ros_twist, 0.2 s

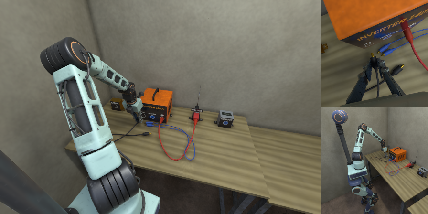R 511 217 65, 25 0 -97, 1 -100 1, 20. Base. Camera -96 -191 700, 74 31 -60, 38 -93 -1

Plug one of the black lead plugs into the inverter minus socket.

twist: {linear: {x: 0.027, y: 0.003, z: -0.026}, angular: {x: -0.01, y: 0.00, z: 0.34}}
gripper: {position: 0.000}
cmd_vel: {linear: {x: 0.000, y: 0.000}, angular: {z: 0.00}}
